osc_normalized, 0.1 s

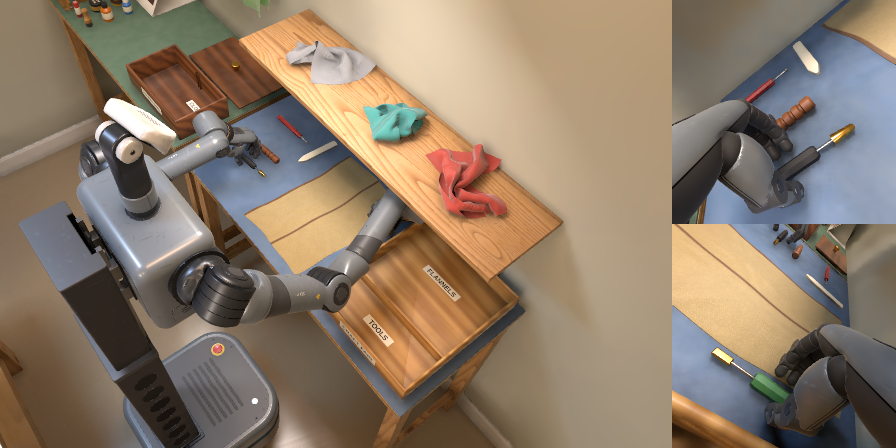R 645 -107 863, -1 -3 -100, 3 100 -4, 32, tips 17 22 124, 26 71 125, 6 71 125, -15 71 121. L 480 348 863, 0 -1 -100, -100 -8 0, 36, tips 17 -20 124, 26 -73 125, 6 -73 124, -15 -73 121. Base. Camera -111 -728 2259, 39 42 -82, 78 -62 5

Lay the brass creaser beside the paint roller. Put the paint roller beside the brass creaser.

[0.000, 0.000, 0.000, 0.000, 0.000, 0.000, 0.34, 0.000, 0.000, 0.000, 0.000, 0.000, 0.000, 0.000, 0.000, 0.000, 0.000, 0.000, 0.000, 0.000, 0.000, 0.000, 0.000, 0.000, 0.000, 0.25, 0.000, 0.000, 0.000, 0.000, 0.000, 0.000, 0.000, 0.000, 0.000, 0.000, 0.000, 0.000, 0.000, 0.000, 0.000]
